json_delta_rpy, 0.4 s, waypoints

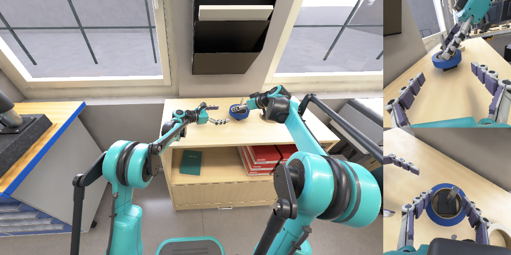R 717 -308 485, 68 26 -68, 39 -92 3, 79. L 689 -208 464, 27 -95 -15, -96 -28 0, 112. Camera 52 -3 967, 73 -4 -69, -5 -100 0

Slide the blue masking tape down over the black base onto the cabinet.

{"right": {"position": {"x": 1.9, "y": -4.4, "z": -17.2}, "rotation": {"roll": 5.3, "pitch": 4.0, "yaw": 0.5}, "grip": 0.66}, "left": {"position": {"x": 1.6, "y": -0.8, "z": -1.4}, "rotation": {"roll": 0.1, "pitch": 0.1, "yaw": 0.0}}}
